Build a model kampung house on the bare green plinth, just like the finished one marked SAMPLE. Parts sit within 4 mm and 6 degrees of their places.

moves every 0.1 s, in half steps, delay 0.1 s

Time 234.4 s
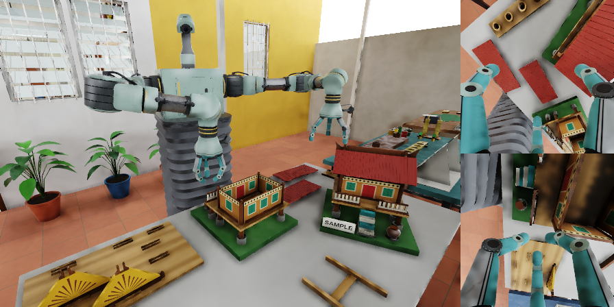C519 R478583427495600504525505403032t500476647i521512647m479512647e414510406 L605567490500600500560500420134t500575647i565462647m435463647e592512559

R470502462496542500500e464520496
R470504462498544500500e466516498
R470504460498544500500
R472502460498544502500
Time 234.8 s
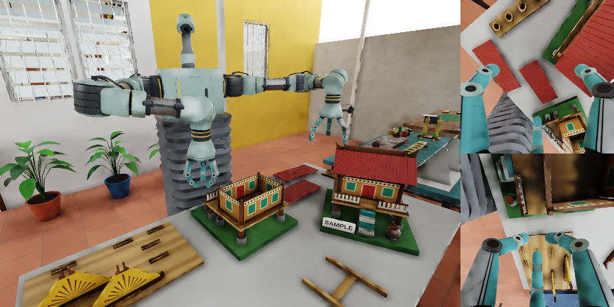C519 R473584420496600504497504400032t500476647i521512647m479512647e407513405 L605567490500600500560500420134t500575647i565462647m435463647e592512559

R472502462498542502500
R472502462498544502500
R472502462496544500500
R470502462496544500500
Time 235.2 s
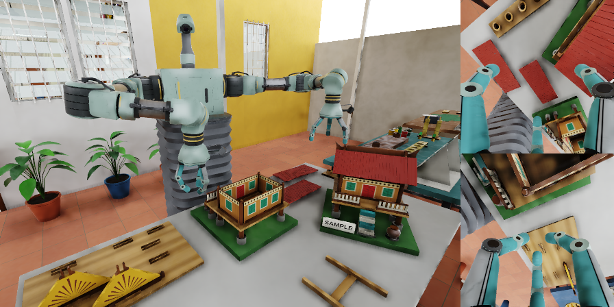C519 R468585413496600504470502405032t500476647i521512647m479512647e401514405 L605567490500600500560500420134t500575647i565462647m435463647e592512559

R470502460498542500500
R470504460498542500500
R472502460498542500500
R472502462498544502500
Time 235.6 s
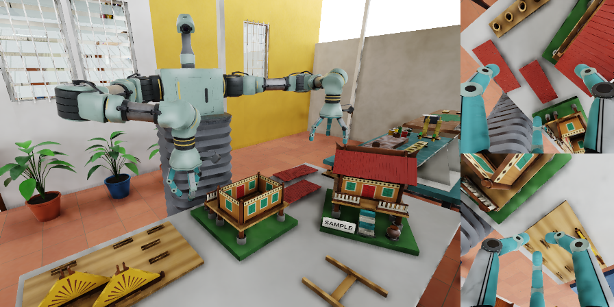C519 R463586405497600503445501417032t500476647i521512647m479512647e396515405 L605567490500600500560500420134t500575647i565462647m435463647e592512560

R472502462498544502500
R472504462498544500500
R470504462498542500500
R470502462498542500500
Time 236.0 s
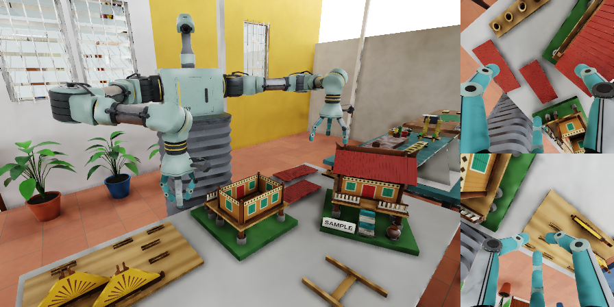C519 R459587398497600503423500436032t500476647i521512647m479512647e391517406 L605567490500600500560500420134t500575647i565462647m435463647e592512560

R470502460498544500500
R472502462496544500500
R472502462498544500500
R472502462498542502500
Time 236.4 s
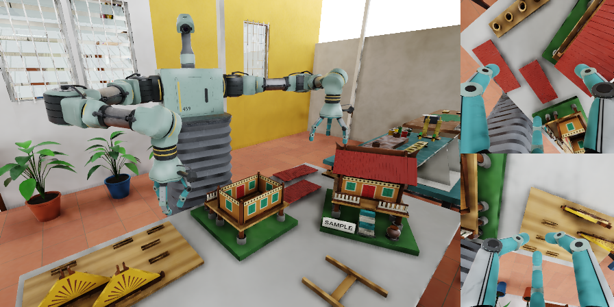C519 R454588390498600503409499459032t500476647i521512647m479512647e387518407 L605567490500600500560500420134t500575647i565462647m435463647e592512560

R470502460498542500500
R472502462498542500500
R472502462498544500500
R472502462498544500500
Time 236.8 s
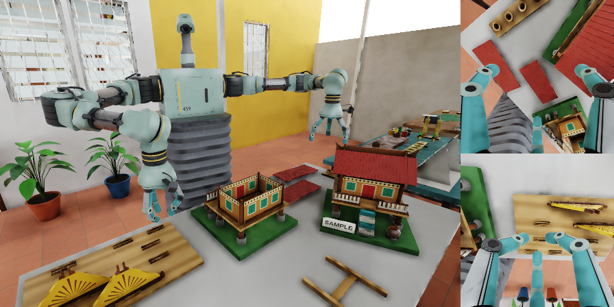C519 R449588383498600502401499486032t500476647i521512647m479512647e385519407 L605567490500600500560500420134t500575647i565462647m435463647e592512560

R470504460498544500500
R470504460498542500500
R472502462498542500500
R472502462498544500500
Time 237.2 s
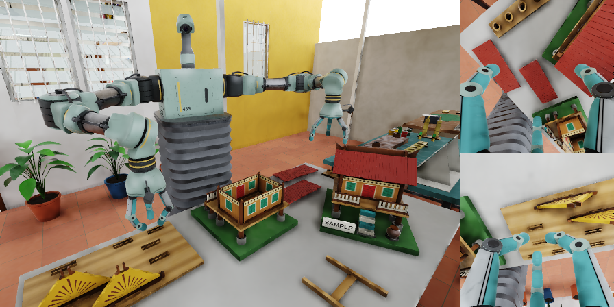C519 R444589375499600502401499514032t500476647i521512647m479512647e383521408 L605567490500600500560500420134t500575647i565462647m435463647e592512560

R472502462498544500500
R470502462498544500500
R472502462498542500500
R472502462498542500500
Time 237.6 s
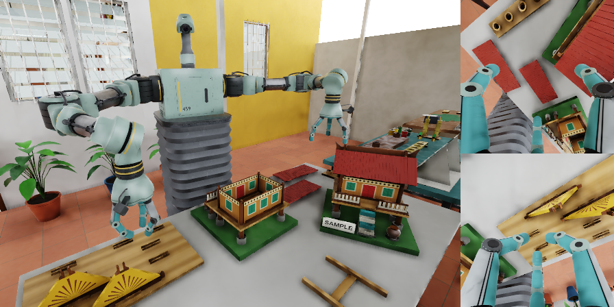C519 R440590368499600501409499541032t500476647i521512647m479512647e382522408 L605567490500600500560500420134t500575647i565462647m435463647e592512560

R472502462498542500500
R472502462498544500500
R472506462498542500500
R476512467500540500500
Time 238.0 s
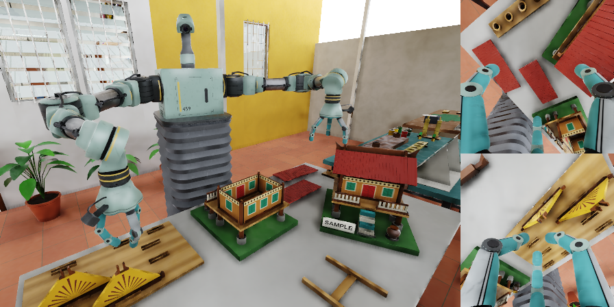C519 R435591361500600501424499564032t500476647i521512647m479512647e383523408 L605567490500600500560500420134t500575647i565462647m435463647e592512560

R481520476500528500500
R488526486500516500500
R495520495498506500500
R498512500
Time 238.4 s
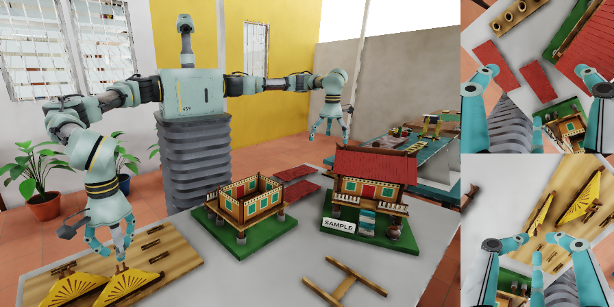C519 R431595355500600501438499578032t500476647i521512647m479512647e385525408 L605567490500600500560500420134t500575647i565462647m435463647e592512560

hold
R498500504
hold
hold
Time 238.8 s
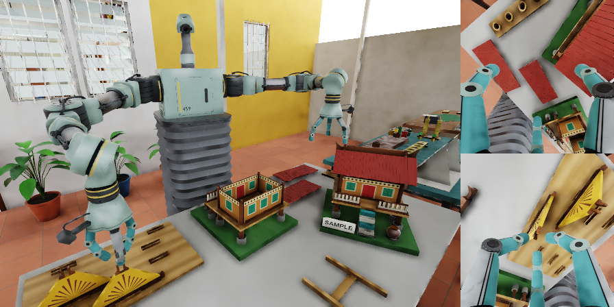C519 R431596355500600500438500579032t500476647i521512647m479512647e385527408 L605567490500600500560500420134t500575647i565462647m435463647e592512560

hold
R498510504
R497524506e508522503
R495542509500502498500e505534505
R495554509e509542505
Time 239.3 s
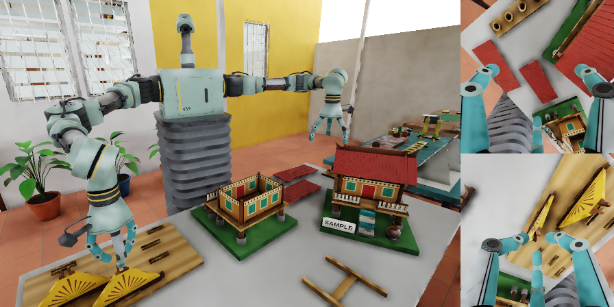C519 R431599356500600500438500579032t500476647i521512647m479512647e385528408 L605567490500600500560500420134t500575647i565462647m435463647e592512560

R495562505
R500562504t500504500i496498500m504498500
R500550502t500505500i495497500m505497500
R498538504t500505500i495497500
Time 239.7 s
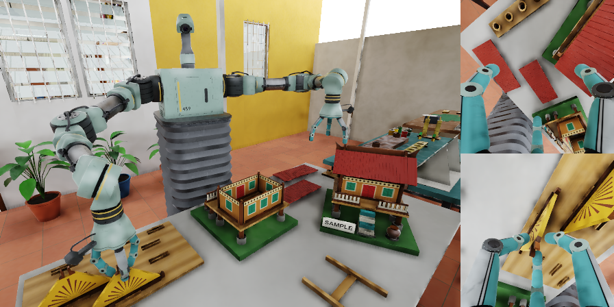C519 R431611356500600501439500579028t500478647i519511647m481511647e386535410 L605567490500600500560500420134t500575647i565462647m435463647e592512560

R498520502t500505500i495497500m505497500
Rt500505500i495497500m505497500
Rt500505500i495497500m505497500
Rt500505500i495497499m505497499
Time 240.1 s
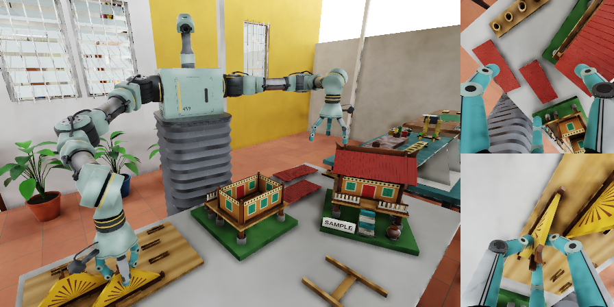C519 R431615356501600501439500579015t500485647i513508647m487508647e388538410 L605567490500600500560500420134t500575647i565462647m435463647e592512560

Rt500500499i499499500m505497500
Rt500499499i500499499m505497499
Rm505496499
Rt500502500i498498499m502498499
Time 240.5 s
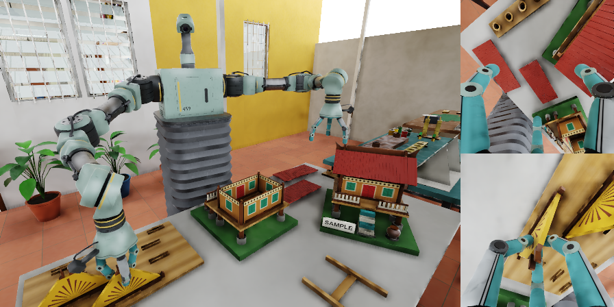C519 R431615356501600500439500579010t500484647i511507647m491506647e388538410 L605567490500600500560500420134t500575647i565462647m435463647e592512560

Rt500510496i489494494m509494494
R498494504t500517492i481489488m517489488
R498482502t500520488i479487484m520486483
R498464502i482487487m519486485
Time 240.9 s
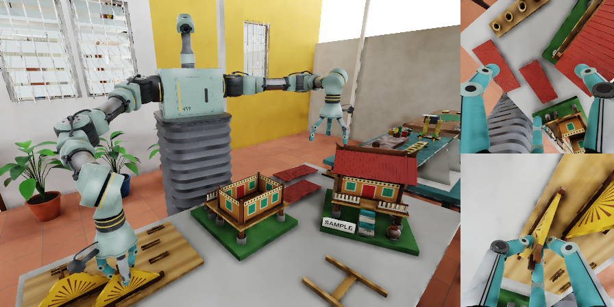C519 R431615357500600500439500579003t500486646i506505645m495505645e388538410 L605567490500600500560500420134t500575647i565462647m435463647e592512560

R498438502t500519489i480487485
R498418504
R500394504500498500500
R505382507m520487484
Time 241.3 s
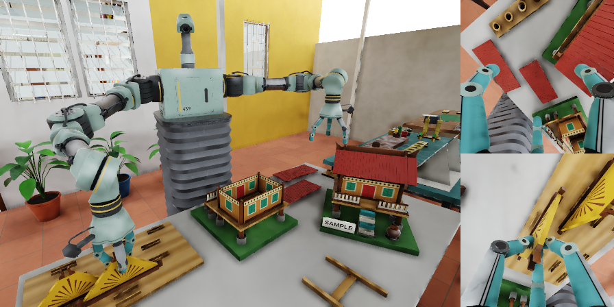C519 R431603357500600500439500579002t500486646i505505644m495505645e385533409 L605567490500600500560500420134t500575647i565462647m435463647e592512560

R516378516500492500500
R531386530500486500500
R553404547500476500500
R569424561502468500500
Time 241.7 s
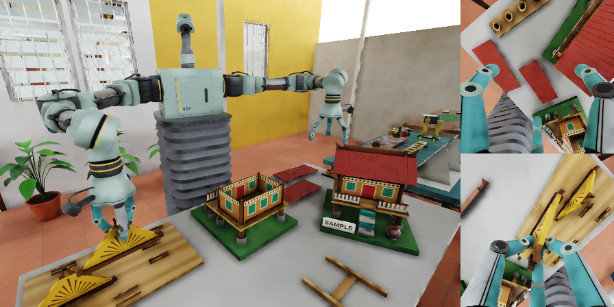C519 R435582360501600500434501575002t500486646i506505644m495505645e382521408 L605567490500600500560500420134t500575647i565462647m435463647e592512560

R584450570502462500500
R591466577502460500500
R593478580500458500500
R593482580500458500500
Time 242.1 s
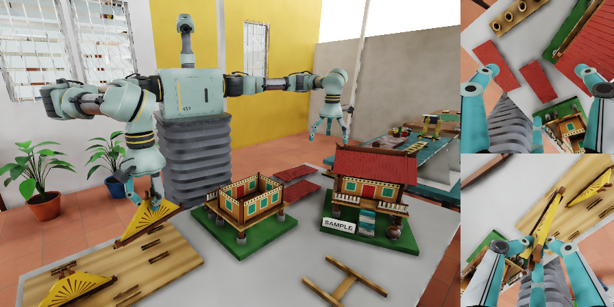C519 R451573373500600500418500557002t500486646i506505644m495505645e387514407 L605567490500600500560500420134t500575647i565462647m435463647e592512560

R591484579500458500500
R593484580500458498500
R593482580500458498500e579498495
R593482580500458498500
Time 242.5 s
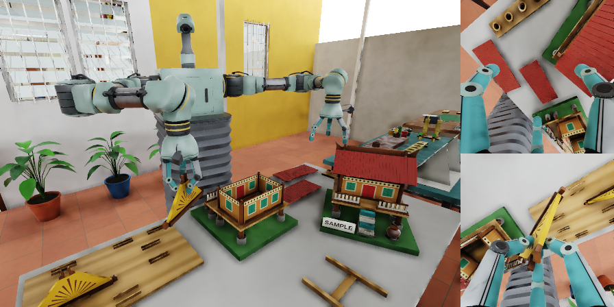C519 R468571387500600500406500533002t500486646i506505644m495505645e398512405 L605567490500600500560500420134t500575647i565462647m435463647e592512560

R591482579500458500500
R591484577500458500500
R591484577502458500500
R593482578502458498500
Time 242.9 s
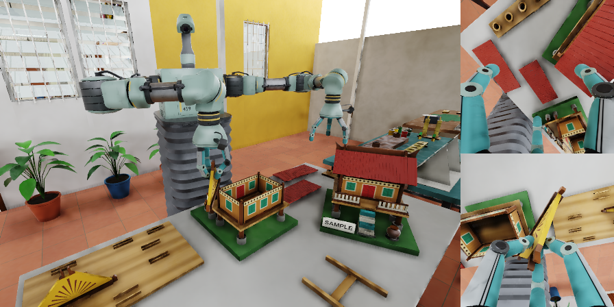C519 R486568401500600500400500507002t500486646i506505644m495505645e413511405 L605567490500600500560500420134t500575647i565462647m435463647e592512560

R591482579500458498500
R591482579500458498500
R591482579500460498500e605490535
R593482580500460498500e604492541
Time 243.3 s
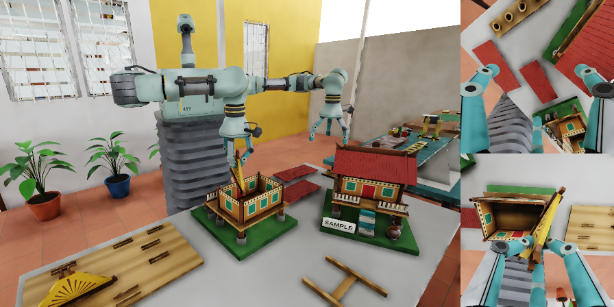C519 R504565416500600500402500480002t500486646i506505644m495505645e431508409 L605567490500600500560500420134t500575647i565462647m435463647e592512560

R593484580500458498500e601492546
R591482577498458500500e600488554
R584488572498460500500e594488557
R575496567500466500500
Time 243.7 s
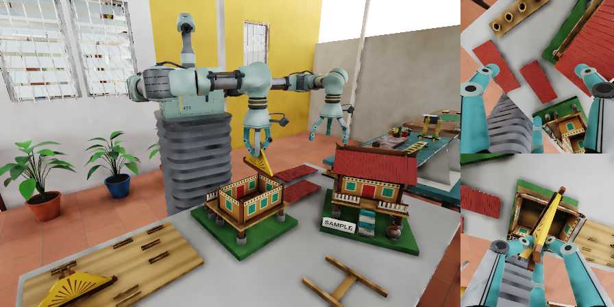C519 R522562430500600500411500454002t500486646i506505644m495505645e450505417 L605567490500600500560500420134t500575647i565462647m435463647e592512559

R558512551500474498500
R540532537500482498500
R518542518500490498500
R505536509
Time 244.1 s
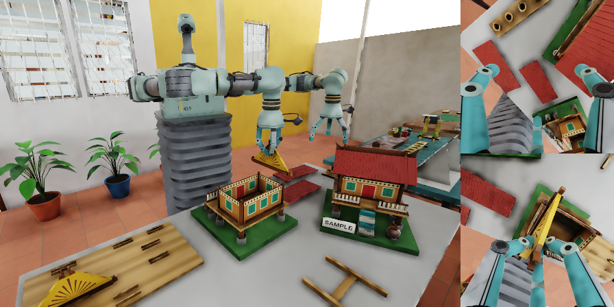C519 R533566439500600500419500441002t500486646i506505644m495505645e462506426 L605567490500600500560500420134t500575647i565462647m435463647e592512559

R498524502500498498500
R498514502
hold
hold
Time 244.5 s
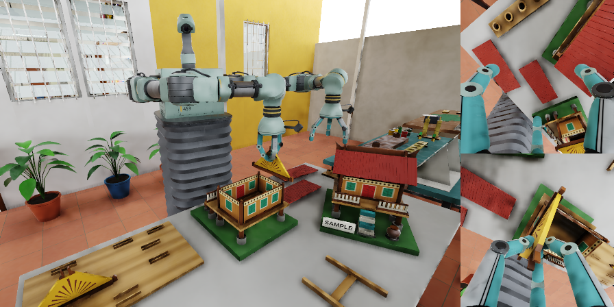C519 R533571439501600501420501439002t500486646i506505644m495505645e463510426 L605567490500600500560500420134t500575647i565462647m435463647e592512559

hold
hold
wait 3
R494496501
hold
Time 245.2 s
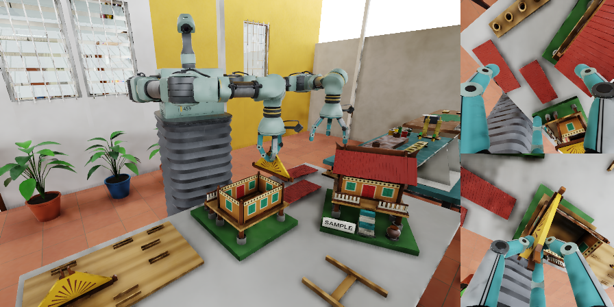C519 R533571439501600501420501439002t500486646i506505644m495505645e463510426 L605567490500600500560500420134t500575647i565462647m435463647e592512559

hold
hold
R496502502500502500500
R496508502
R494514501502502498500
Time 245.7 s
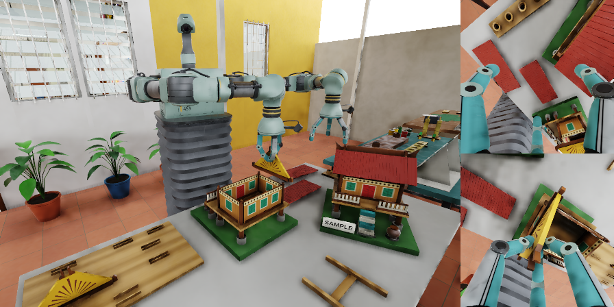C519 R533571439501600501420501440002t500486646i506505644m495505645e463510426 L605567490500600500560500420134t500575647i565462647m435463647e592512559

R494516501
R496516500
R498514502
R498510502
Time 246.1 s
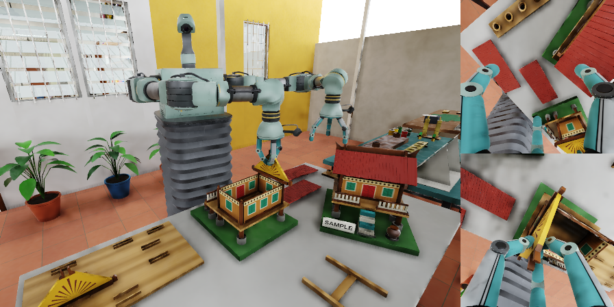C519 R533575439501600502420502440002t500486646i506505644m495505645e462512426 L605567490500600500560500420134t500575647i565462647m435463647e592512559

R496506502
hold
R496498502
hold
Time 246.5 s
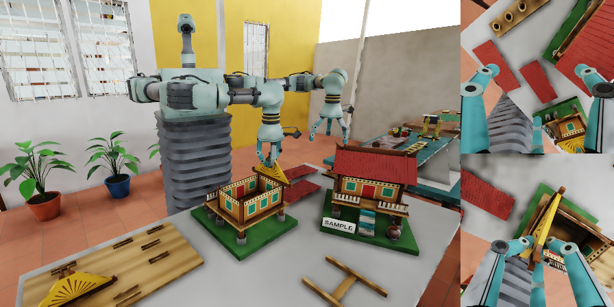C519 R533576439501600502420502440002t500486646i506505644m495505645e462514426 L605567490500600500560500420134t500575647i565462647m435463647e592512559

hold
Rt500510496i490493494m511493493
R498496502t500499500i499500500m501500500
Rt500499500i501501500m499501500
R496494502t500498499i502501499m498501499
R496480502t500497499i503501499m497501499
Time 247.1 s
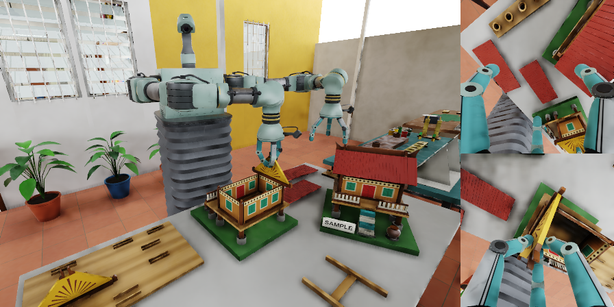C519 R533576439501600502420502440006t500484647i507506645m494506646e462514426 L605567490500600500560500420134t500575647i565462647m435463647e592512559

R496462500t500494499i508504500m491504500
R496442500t500494500i508504501m491504501
R494430499t500497501i508503502m492504501
R492424499500502500500t500498501i507503502m493503501
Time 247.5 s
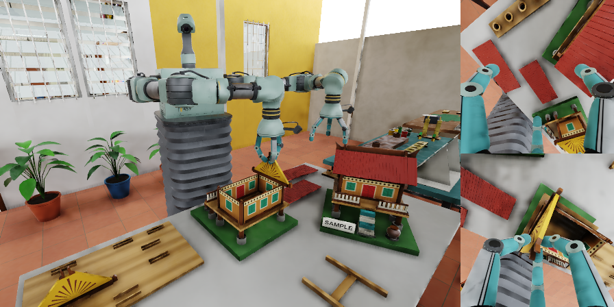C519 R533571439501600502420502440020t500478646i513509645m487509646e462510426 L605567490500600500560500420134t500575647i565462647m435463647e592512559

R487432494500504500500e494466499
R468456484500510500500
R447484470500516500500i502501500
R421508452500524500500
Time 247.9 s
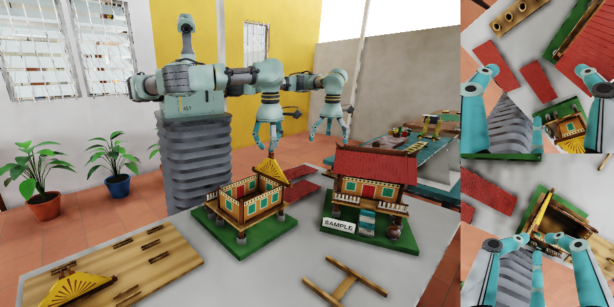C519 R531559438501600502418502442030t500476647i520512647m480512646e460503424 L605567490500600500560500420134t500575647i565462647m435463647e592512559

R404520442500530502500
R391524435502534502500
R389524432500536502500
R389524432500536500500
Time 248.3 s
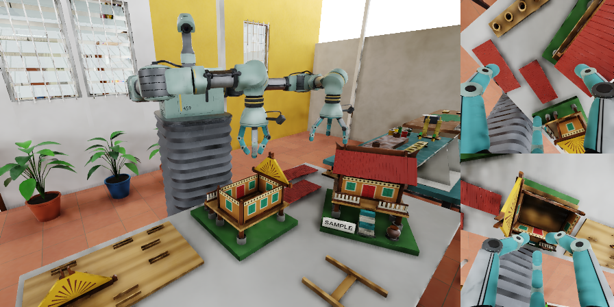C519 R515562428501600501409502458031t500476647i521512647m480512647e445505415 L605567490500600500560500420134t500575647i565462647m435463647e592512559

R391526435500536502500e395528465
R389526434502536502500e395532471 Le501502494
R389526434500536502500
R391520433500536500500
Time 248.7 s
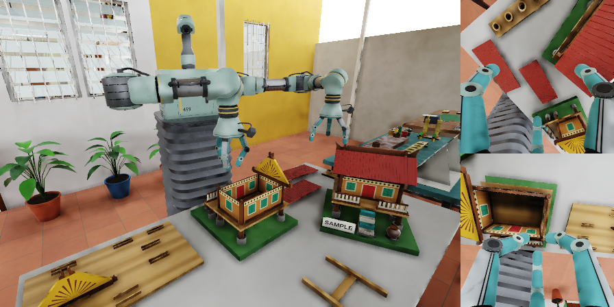C519 R495568415501600501402501480031t500476647i521512647m480512647e424510407 L605568490500600500560500420134t500575647i565462647m435463647e592513559

R389526432500536502500
R389528432500536502500
R389526432500536502500
R389524432500536500500
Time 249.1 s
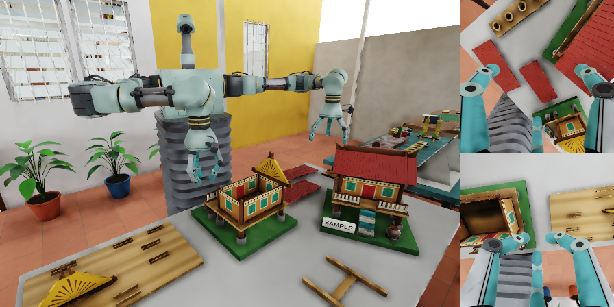C519 R475572402501600501400501503031t500476647i521512647m480512647e404514405 L605567490500600500560500420134t500575647i565462647m435463647e592512560

R389524432500536500500
R389524432500536500500
R391526435500536502500
R391524433500536502500
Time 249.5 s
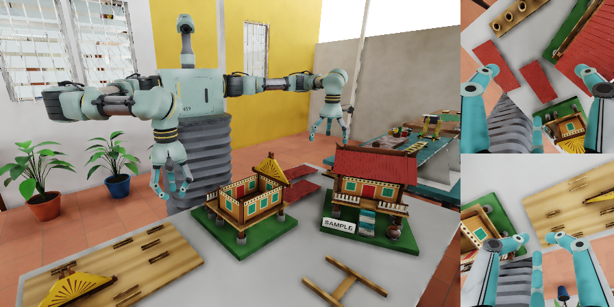C519 R455577390501600501403501526031t500476647i521512647m480512647e386516407 L605567490500600500560500420134t500575647i565462647m435463647e592512560

R391526433498534502500
R389524432498536500500
R389524432498536500500
R389524432500536500500
